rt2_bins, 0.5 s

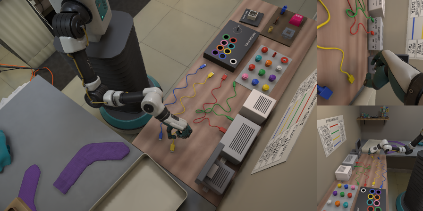R 518 -454 72, 19 -63 -75, 96 26 3, 17, tips 17 25 106, 17 69 107, 7 44 74, -10 40 66, -21 39 60. Base. Camera 565 -708 1012, -17 39 -91, 97 22 -9

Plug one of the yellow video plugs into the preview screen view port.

0 105 116 107 131 132 98 211 128 128 128 128 128 128 128 128 128 128 128 128 128 128 128 128 128 128
